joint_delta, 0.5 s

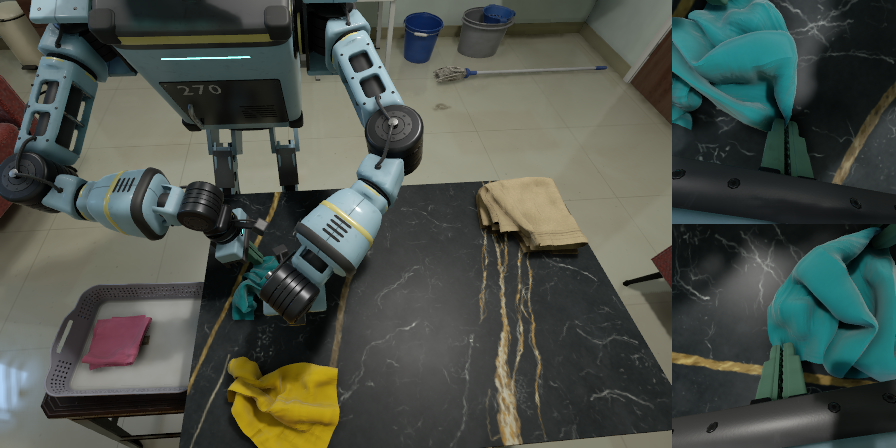R joints 95 15 -87 99 -111 72 -7, 433 59 769, -1 32 -95, 100 0 -1, 2. L joints 112 21 -104 65 -77 85 -136, 551 155 769, -31 0 -95, -3 100 0, 3. Torso joints 378. Base. Camera 849 206 1471, -58 5 -81, 7 100 1

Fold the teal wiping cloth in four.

R540523533554541546525499 L542541522561525522601497 B500500500
